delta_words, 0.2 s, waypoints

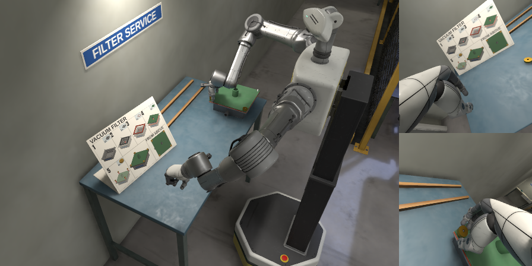R 79 1148 1561, 0 100 0, -8 0 100, 29, tips 15 27 134, 26 74 135, 7 71 134, -12 46 61. L -87 1076 846, 1 100 0, 88 0 -47, 9, tips 16 -33 134, 16 -69 135, 7 -47 80, -11 -44 71. Base. Camera 1250, 0 68 74, 100 0 0

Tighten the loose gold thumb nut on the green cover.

R left 2 up 10 ccw 7 open 7t499497500i500503500m500504501r501497507 L right 0 close 1t500500500i500499500m500500500r500499500 B500500500
